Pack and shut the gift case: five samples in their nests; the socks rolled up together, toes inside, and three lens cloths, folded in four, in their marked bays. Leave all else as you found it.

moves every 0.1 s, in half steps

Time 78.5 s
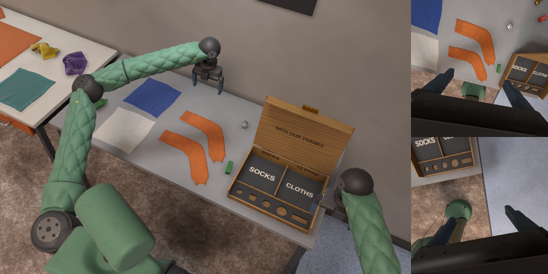C552 R609750370500600500591500458110e608721245 L512763530500600500591500458110e393733492

R497498496 L496498499
B501500500
R496496499 B505500500
L498496498 B510500500
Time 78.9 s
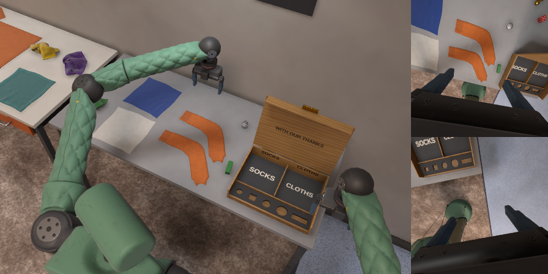C552 R609750370500600500591500458110e608721246 L512763531500600500591500458110e393733493

B515500500
B519500500
B524500500
B528500500
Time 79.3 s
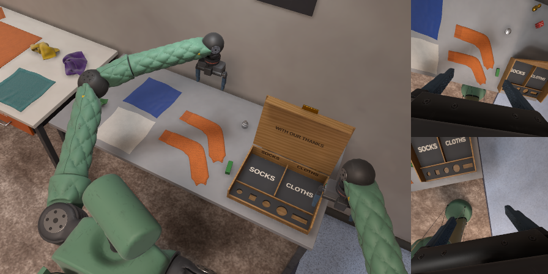C552 R613750379500600500591500458110e611721253 L516763539500600500591500458110e397733500

B532500500
B534500500
B536500500
B539500500
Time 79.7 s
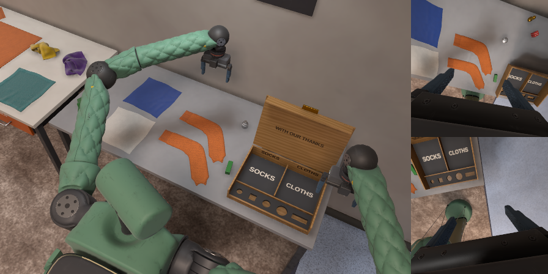C552 R619750392500600500591500458110e617721266 L522763552500600500591500458110e402733513

B539500500
B539500500
B539500500
B537500500
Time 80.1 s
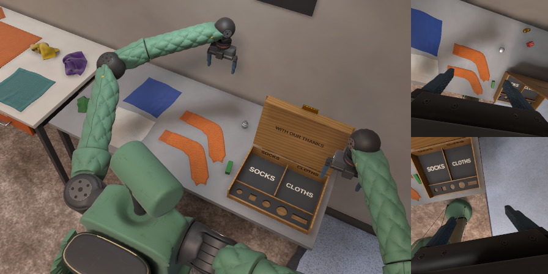C552 R626750407500600500591500458110e624721281 L529763567500600500591500458110e409733528

L495496497 B535500500
B532500500
B529500500
B525500500
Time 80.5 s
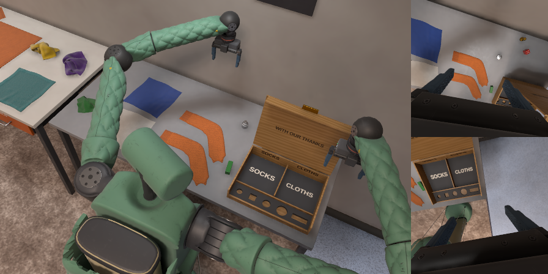C552 R631750418500600500591500458110e629721293 L534763579500600500591500458110e414732540

B521500500
B517500500
B512500500
B507500500
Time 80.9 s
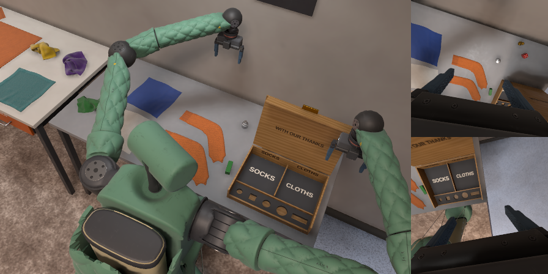C552 R634750424500600500591500458110e632721299 L537763585500600500591500458110e417732547

hold
hold
hold
hold
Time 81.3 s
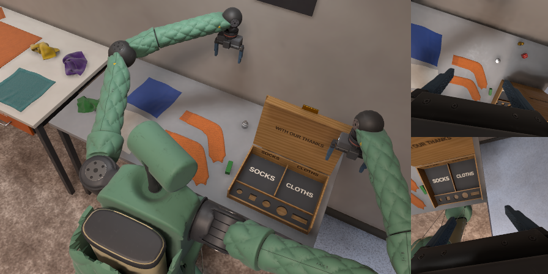C552 R633750424500600500591500458110e633721300 L537762584500600500591500458110e418732547

hold
hold
hold
hold
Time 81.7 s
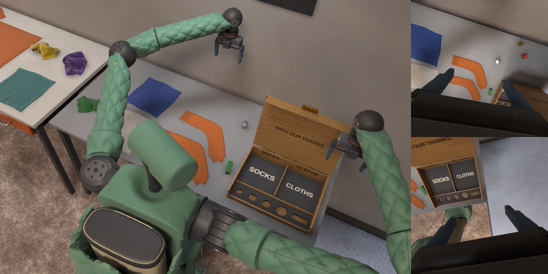C552 R634750424500600500591500458110e633721300 L537763585500600500591500458110e418733547

hold
L503510493500500500497
L512526487500500500491
L525548481
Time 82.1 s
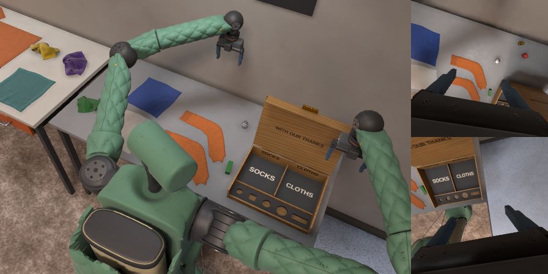C552 R634750424500600500591500458110e633721300 L539767583500600500591500458101e419734547

L532560475500500500493
L539572470
L540576467500500498493
L542578467
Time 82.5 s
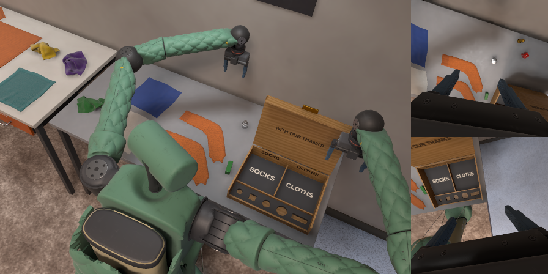C552 R634750424500600500591500458110e633721300 L547782577500600500591500458086e424741549

L540580467500500500493
L542580467e551540502
L541578469502500500493e549536500
L541578469502500498500e549540500
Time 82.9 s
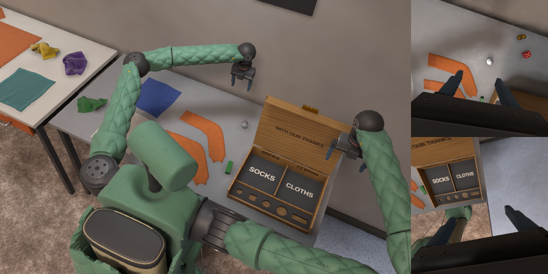C552 R634750424500600500591500458110e633721300 L557799571499600500591501458072e431748549

L537580470500500498495e545544499
L533586473
L530584477500500498496
L526588478
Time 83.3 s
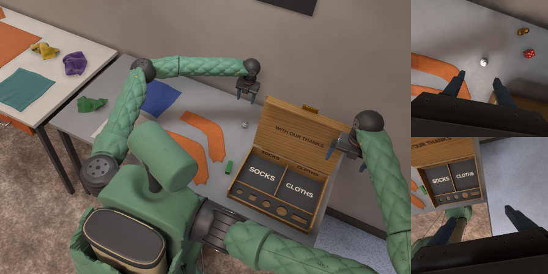C552 R634750424500600500591500458110e633721300 L563815566500600500591500458064e437756549

L521590481
L518586486
L512576489500500500496
L509556492
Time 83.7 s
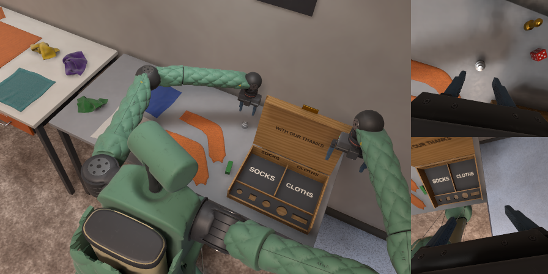C552 R634750424500600500591500458110e633721300 L568835563500600500591500458060e442766549

L505538493
L501516496
hold
hold
hold
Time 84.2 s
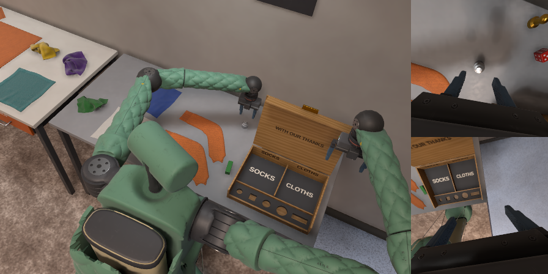C552 R634750424500600500591500458110e633721300 L569839563500600500591500458060e443769549

hold
L498496498
L496494499
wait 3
L498504498
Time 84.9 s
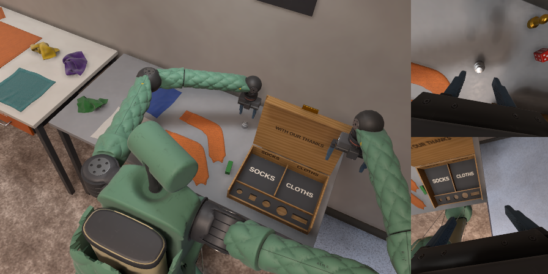C552 R634750424500600500591500458110e633721300 L568839563500600500591500458060e442769549

L498514498502500500497
L496526499
L496536501500500500500
L496546501500500500496
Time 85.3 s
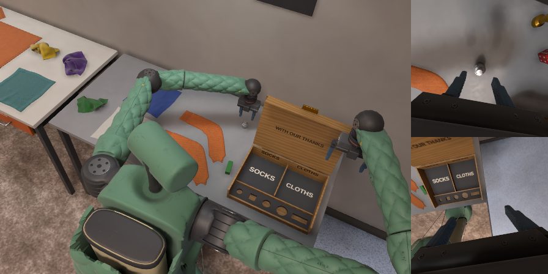C552 R634750424500600500591500458110e633721300 L568843563500600500591500458057e443772549

L496550501500500500494
L496548499
L496538499
L498526498
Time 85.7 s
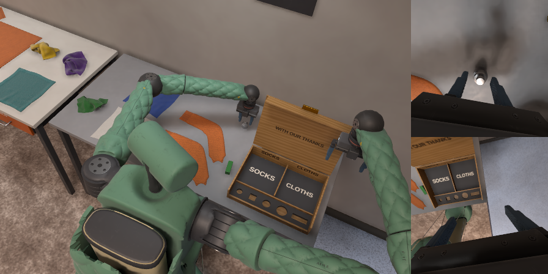C552 R634750424500600500591500458110e633721300 L568854563500600500591500458051e443777548

L498516498
L498508498
hold
hold
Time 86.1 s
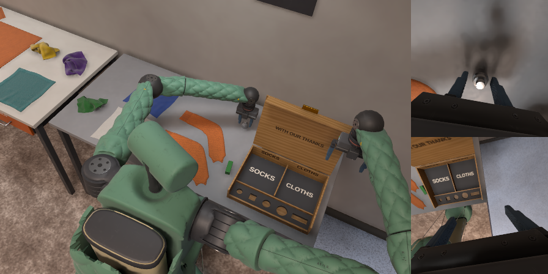C552 R634750424500600500591500458110e633721300 L568857563500600500591500458051e444778548

hold
L498496500500500500492
hold
L498496498500500500492
hold
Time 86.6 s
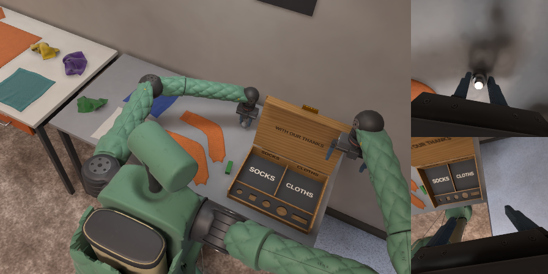C552 R634750424500600500591500458110e633721300 L568857563500600500591500458037e444778548

L496496499500500498492
hold
hold
hold
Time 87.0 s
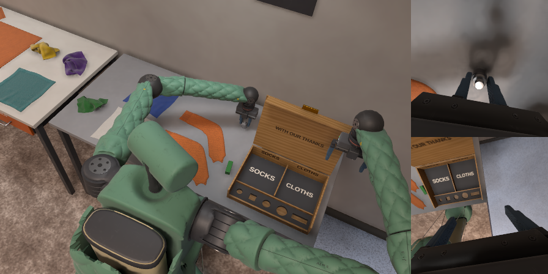C552 R634750424500600500591500458110e633721300 L568857563501600500591499458035e443779548

L500496498500500500492
hold
hold
hold
L493482497
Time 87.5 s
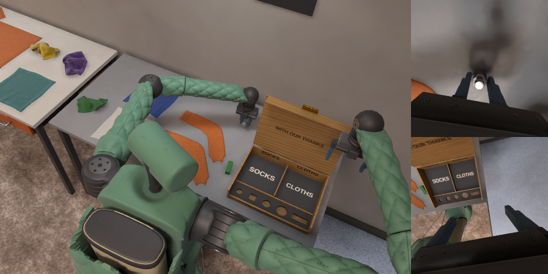C552 R634750424500600500591500458110e633721300 L568857563500600500591500458035e443779548

L491464494
L487438488
L486424480
L479416468e493456504
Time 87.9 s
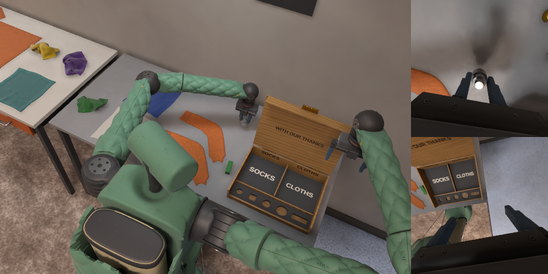C552 R634750424500600500591500458110e633721300 L566846561501600500591499458035e440773549

L474424452
L468436435
L465454421
L466466413
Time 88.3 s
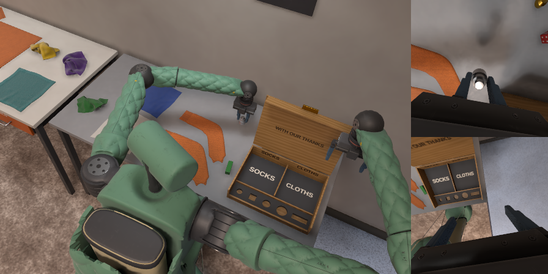C552 R634750424500600500591500458110e633721300 L561835550501600500591500458035e433765551

L466474407
R498498498 L466480405
L466484407
L470486406e500494500
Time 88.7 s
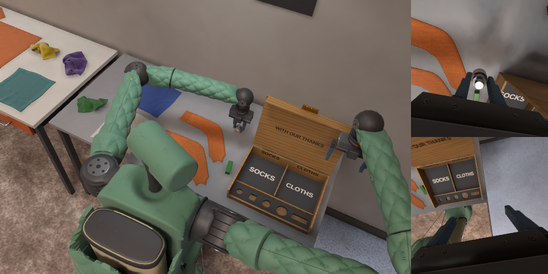C552 R634750424500600500591500458110e633721300 L554830529501600500591499458035e429763551

L472486406e510490498
L480486402
L486490403
L498492402
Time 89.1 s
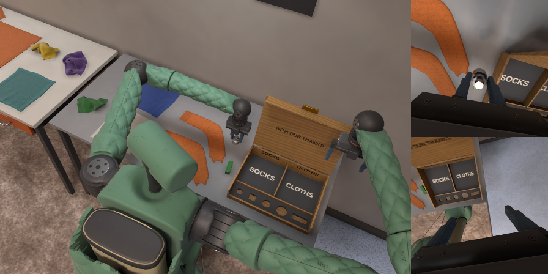C552 R634750424500600500591500458110e633721300 L550827509501600500591500458035e431760551

L508494402
L521494404
L528496406
L537498411500500500500e584498481
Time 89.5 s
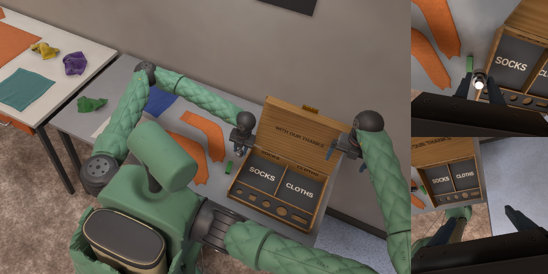C552 R634750424500600500591500458110e633721300 L554827490500600500591500458035e443760549

L545498411
L550498414
L550500416
L550502416
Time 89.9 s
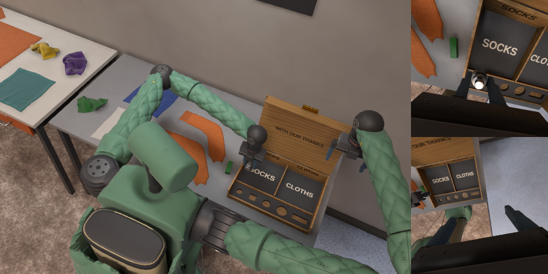C552 R634750424500600500591500458110e633721300 L564827471500600500591500458035e461760543

L549504419
L550508416
L550514418
L548526425
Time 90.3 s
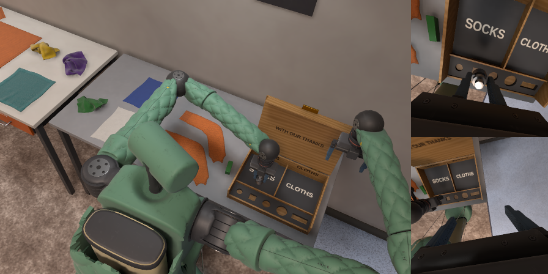C552 R634750424500600500591500458110e633720301 L575830455500600500591500458035e479762535

L547540429
L534552448
L523562465
L514552479
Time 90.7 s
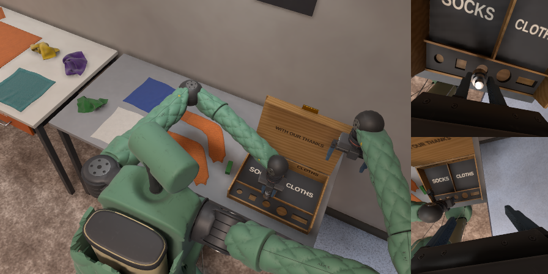C552 R634751424500600500591500458110e633720301 L583841443500600500591500458035e491768528

L507536486
L502516491
hold
hold
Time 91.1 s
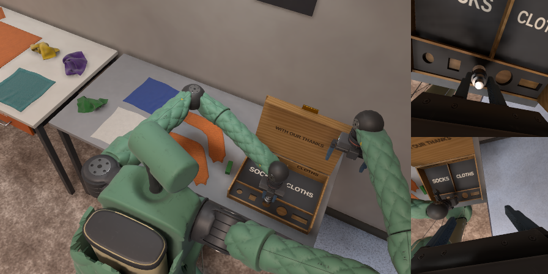C552 R634750424500600500591500458110e633720301 L585846441500600500591500458035e493771526

L498496500
hold
hold
L498502498
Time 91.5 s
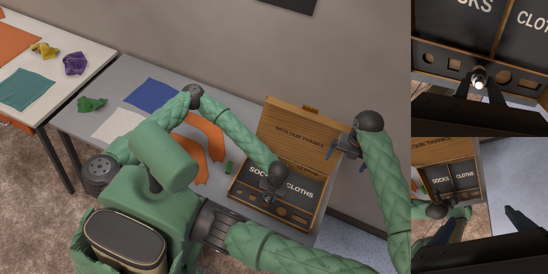C552 R634750424500600500591500458110e633720301 L585846441500600500591500458035e493771526

L497508496
L497516496
L495522497
L496526499
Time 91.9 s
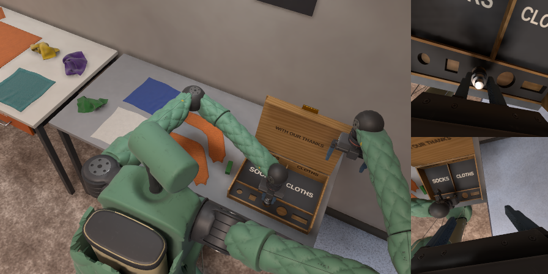C552 R634750424500600500591500458110e633720301 L585851441500600500591500458035e494773526

L498524498
L498518498
L498512498
hold
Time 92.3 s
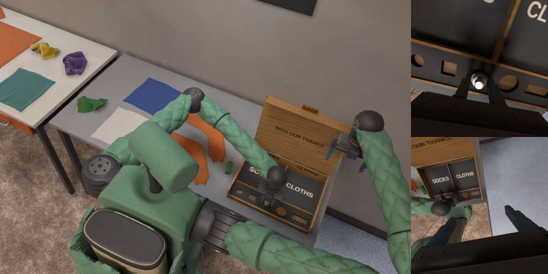C552 R634750424500600500591500458110e633720301 L585855441500600500591500458035e494776526

hold
hold
L498496500500500500515
hold
L498498498
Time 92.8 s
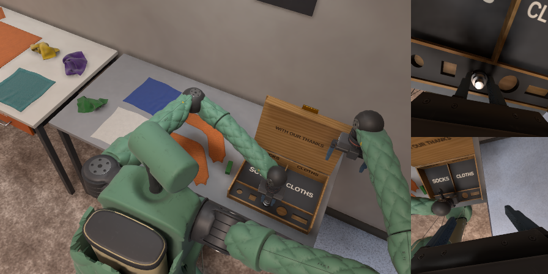C552 R634750424500600500591500458110e633720301 L585855441500600500591500458045e494776526

hold
hold
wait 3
L498480500
L498462500
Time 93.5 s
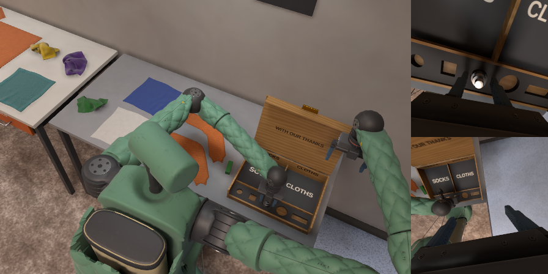C552 R634750424500600500591500458110e633720301 L585854441500600500591500458050e494776526

L496438499
L494422499
L488412511
L476414523502502500500
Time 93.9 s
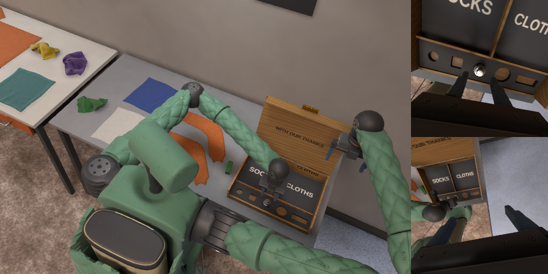C552 R634750424500600500591500458110e633720301 L584839442500600500591500458050e492768527

L458436545502504500500
L444460563502506498500
L433480573502508498500
L432484575504508499500
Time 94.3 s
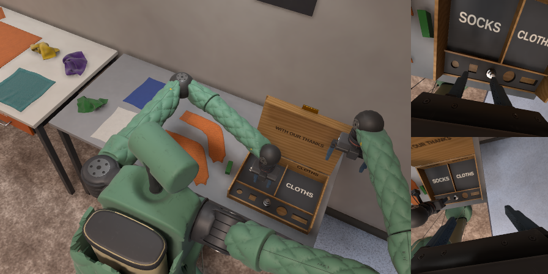C552 R634750424500600500591500458110e633720301 L574830454502600501589499455050e478761536

L434486575504506499500
L435486573504506499500
L435488573504508499500e419490531
L434488575504508499500e412488530
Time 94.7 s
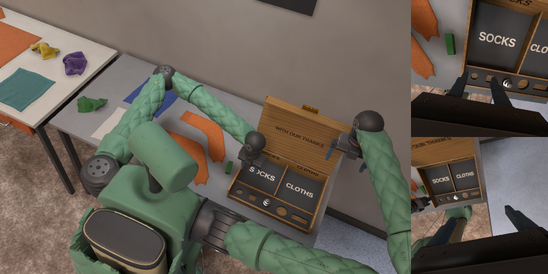C552 R634750424500600500591500458110e633721300 L562828467503600504587499451050e459759544

L439488578504506499500e413488526
L442490584504506499500
L450490586504508497500
L461492588504508497500
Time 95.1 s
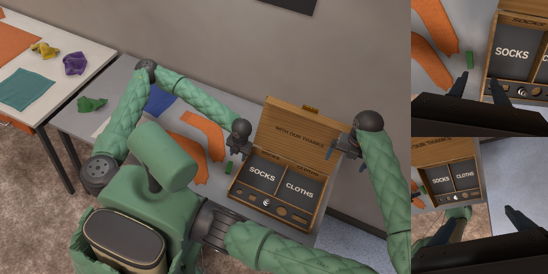C552 R634750424500600500591500458110e633721300 L549826486505600506584500445050e440756549

L470494594504512497500
L481494596505514497500
L492496598507518494500
L500498600507518494500
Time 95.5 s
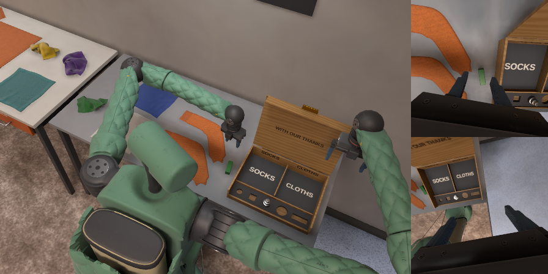C552 R634750424500600500591500458110e633721300 L545825507508599509578499437050e425757551

L510500598505518495500e474504501
L518500596505518493500
L522502596507518493500
L523502593507516494500
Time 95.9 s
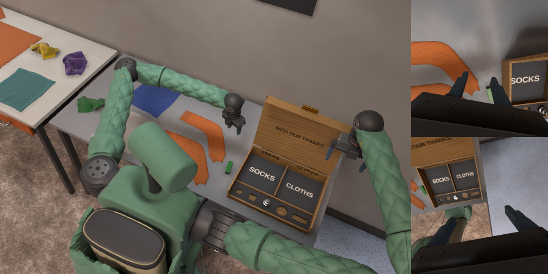C552 R634750424500600500591500458110e633721300 L548826525513599510570498429050e419758551

L525504593505516495500
L527502592505516493500
L530504594507518493500
L535504591507518493500e525514501
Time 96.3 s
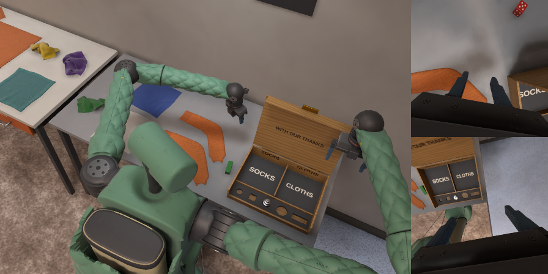C552 R634750424500600500591500458110e633722300 L555827547519597512559498420050e418761552

L546508584507520493500
L555508577507520493500
L569518565507518493500
L578516551507516493503
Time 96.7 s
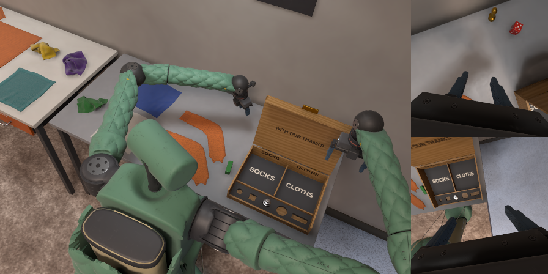C552 R634751424500600500591500458110e633721300 L566830564525596513547499412050e426765551

L586520531505512495500
L591522516503508495500
L595522497501508496500
L596522488502508498500
